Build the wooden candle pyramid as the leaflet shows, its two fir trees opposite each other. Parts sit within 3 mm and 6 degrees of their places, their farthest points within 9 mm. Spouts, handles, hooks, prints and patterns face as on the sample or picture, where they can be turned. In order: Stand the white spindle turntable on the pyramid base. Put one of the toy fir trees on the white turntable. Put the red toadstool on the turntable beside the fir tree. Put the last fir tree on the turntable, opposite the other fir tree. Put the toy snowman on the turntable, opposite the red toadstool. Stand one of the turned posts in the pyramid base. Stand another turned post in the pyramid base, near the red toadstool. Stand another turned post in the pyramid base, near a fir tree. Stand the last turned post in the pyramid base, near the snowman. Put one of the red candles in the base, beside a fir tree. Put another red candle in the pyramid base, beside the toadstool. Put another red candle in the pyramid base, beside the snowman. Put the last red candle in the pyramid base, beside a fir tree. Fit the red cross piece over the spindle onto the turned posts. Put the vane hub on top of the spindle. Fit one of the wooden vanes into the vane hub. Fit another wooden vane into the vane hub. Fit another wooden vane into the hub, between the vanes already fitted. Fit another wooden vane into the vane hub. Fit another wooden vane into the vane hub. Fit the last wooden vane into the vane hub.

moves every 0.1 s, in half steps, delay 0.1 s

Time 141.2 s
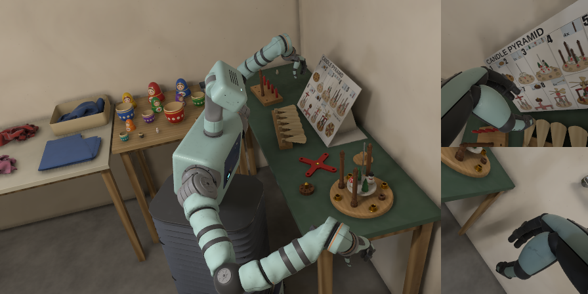C535 R560738431500600500591500542035t512515604i518563606m504563605e472717409 L556701666499600499431498427038t513486604i518435605m504435605e483700669

L467512598503480500500e469528500
L467514598503480500500e473524499
L464512598500478500500e483524498
L464514598500478500500e497534497
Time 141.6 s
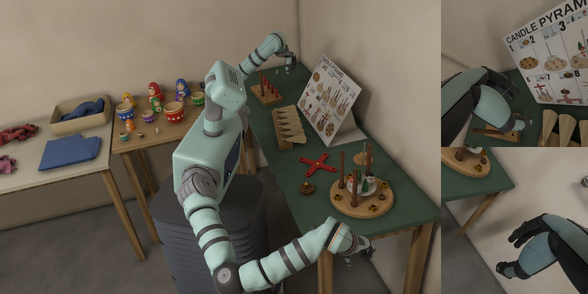C535 R560738431500600500591500542035t512515604i518563606m504563605e472717409 L549705687499600498444498417038t513486604i518435605m504435605e478706669

L464514598503480500500e509538498
L463514596503478500500
L460514596502476499500
L456514594502476499500
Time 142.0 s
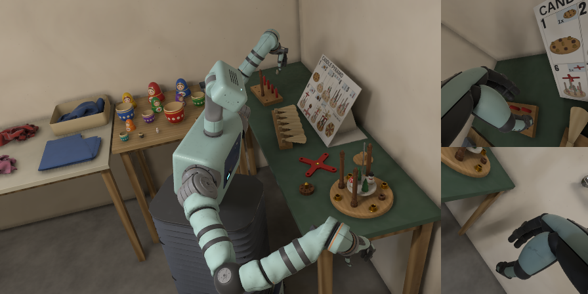C535 R561738431500600500591500542035t512515604i518563606m504563605e472717409 L541709708499600497458497409038t513486604i518435605m504435605e479713668

L455516592501478502500
L455516592501480502500
L453516591503482500500
L449516586503486500500
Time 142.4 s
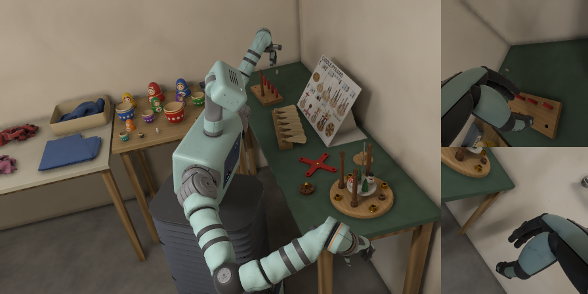C535 R560738431500600500591500542035t512515604i518563606m504563605e472717409 L531713729499600496472496404038t513486604i518435605m504435605e482713668

L447516578503490500500
L451516567
L458514553504498499500
L465512539
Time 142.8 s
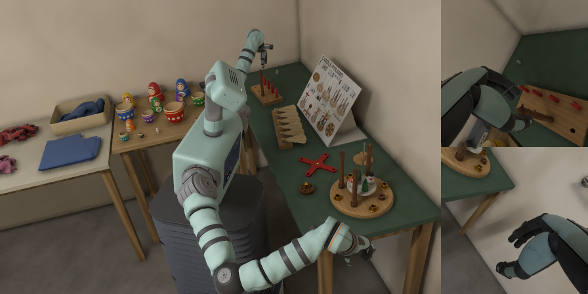C535 R560738431500600500591500542035t512515604i518563606m504563605e472717409 L521718743499600496477496403038t513486604i518435605m504435605e481710669

L474510525
L482506515
L488502507
hold
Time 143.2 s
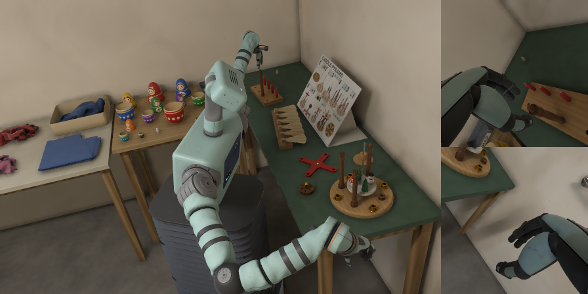C535 R560738431500600500591500542035t512515604i518563606m504563605e472717409 L517720748499600497477497403038t513486604i518435605m504435605e480709669

hold
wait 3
L499494498
L497494497
hold
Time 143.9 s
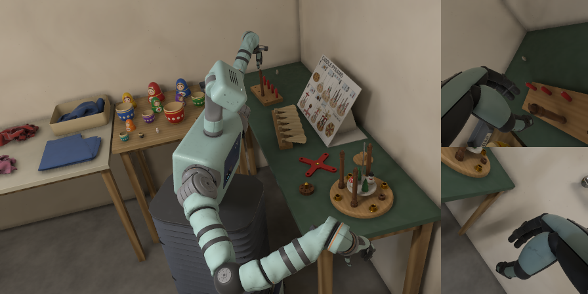C535 R560738431500600500591500542035t512515604i518563606m504563605e472717409 L517720748499600498477498403038t513486604i518435605m504435605e480709669

hold
hold
L499512498
L499530498
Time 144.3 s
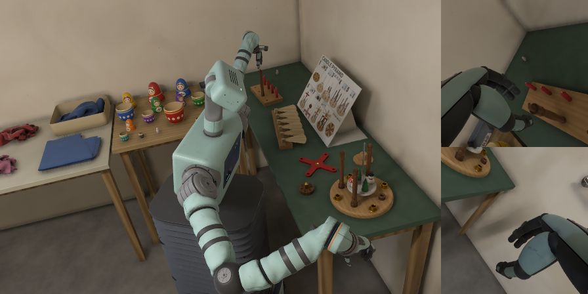C535 R560738431500600500591500542035t512515604i518563606m504563605e472717409 L517722747499600498477498403038t513486604i518435605m504435605e480711669

L500550500
L500564500
L499570498
L499568498t500497500i500503500m500503500
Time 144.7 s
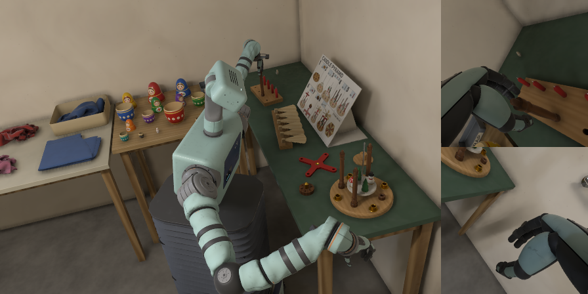C535 R560738431500600500591500542035t512515604i518563606m504563605e472717409 L517735747499600498477498403038t513486604i518435605m504435605e478719667

L499554498i500502500m500501500
L499534498t500493499i499505499m500502499
L497516497t500499500i500501500m500501500
Lt500495500i500504500m500502500
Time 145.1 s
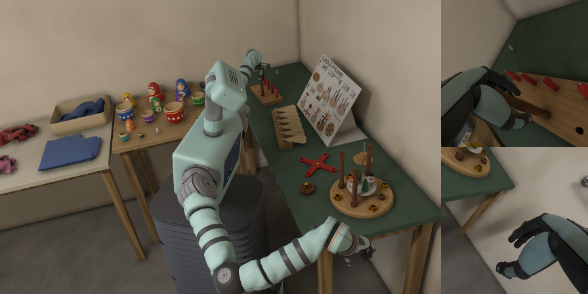C535 R560738431500600500591500542035t512515604i518563606m504563605e472717409 L517744747499600498477498403031t513481604i518439605m504437605e477724666

Lt500501500i500500501
L497496500t500498500i500501500
Lt500494499i500505499m500503500
Lt500497500i500506499m500505500
Lt500497500i500505500
